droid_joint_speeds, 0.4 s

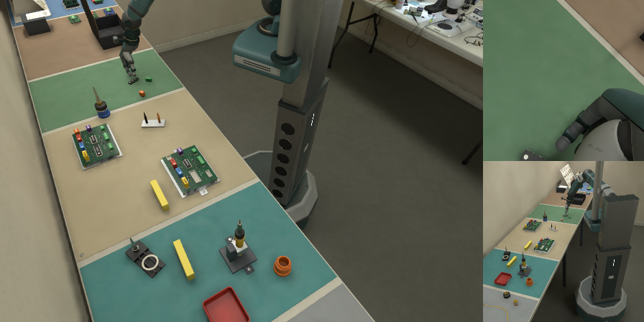R joints -21 62 79 24 40, 623 257 37, -36 27 -89, 89 -20 -41, 15, tips 15 26 124, 15 67 125, 6 44 75. Torso joints 756. Base. Camera -426 1075 849, 33 -57 -75, -86 -51 1

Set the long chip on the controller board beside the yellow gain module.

[-0.03, -0.15, 0.80, -1.55, 0.00, 0.84, 0.000, 0.000, 0.000, 0.000, 0.000, 0.000, 0.000, 0.000, 0.000, 0.000, 0.000, 0.000, 0.000]
